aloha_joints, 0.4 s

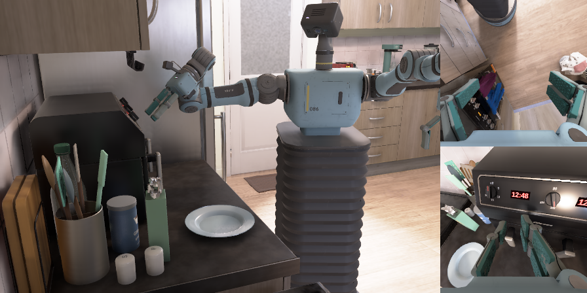R joints 38 79 115 -134 107 60, 384 -562 288, 51 -58 -63, -80 -60 -9, 28. L joints 105 0 2 0 -107 0, 552 212 221, 0 0 -100, 0 100 0, 120. Torso joints 348. Camera 1483 -312 500, -96 -6 -28, -5 100 -2
[1.829, 0.000, 0.039, 0.000, -1.870, 0.000, 1.00, 0.670, 1.382, 1.999, -2.340, 1.868, 1.053, 0.23, 0.348]

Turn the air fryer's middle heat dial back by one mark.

[1.831, 0.000, 0.035, 0.000, -1.867, 0.000, 1.00, 0.639, 1.458, 2.016, -2.324, 1.859, 1.020, 0.23, 0.348]
